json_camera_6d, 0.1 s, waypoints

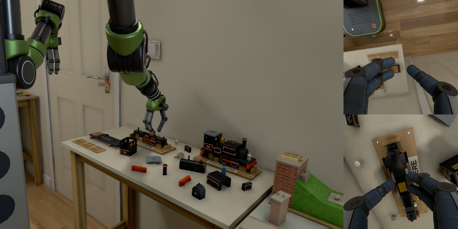R -70 64 1207, -3 97 25, -77 14 -62, 19, tips 0 -19 145, 12 18 147, -12 18 146. L -495 -185 1146, -4 97 25, -58 -22 78, 20, tips 0 19 146, 12 -18 147, -12 -18 147. Base. Camera 452, 4 -97 -25
{"right": {"position": [-0.070, 0.064, 1.207], "rotation": [0.635, 0.216, -0.742, -0.772, 0.137, -0.620], "gripper": 0.019, "thumb": [0.000, -0.019, 0.145], "index": [0.012, 0.018, 0.147], "middle": [-0.012, 0.018, 0.146]}, "left": {"position": [-0.495, -0.185, 1.146], "rotation": [-0.810, 0.118, -0.574, -0.585, -0.222, 0.780], "gripper": 0.020, "thumb": [0.000, 0.019, 0.146], "index": [0.012, -0.018, 0.147], "middle": [-0.012, -0.018, 0.147]}, "base": [0.000, 0.000, 0.000]}

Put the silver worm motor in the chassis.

{"right": {"position": [-0.056, 0.062, 1.191], "rotation": [0.450, 0.240, -0.860, -0.893, 0.105, -0.438], "gripper": 0.021, "thumb": [0.000, -0.018, 0.145], "index": [0.012, 0.018, 0.146], "middle": [-0.012, 0.017, 0.146]}, "left": {"position": [-0.495, -0.184, 1.146], "rotation": [-0.811, 0.118, -0.574, -0.585, -0.223, 0.780], "gripper": 0.021, "thumb": [0.000, 0.019, 0.146], "index": [0.012, -0.018, 0.147], "middle": [-0.012, -0.018, 0.147]}, "base": [0.000, 0.000, 0.000]}
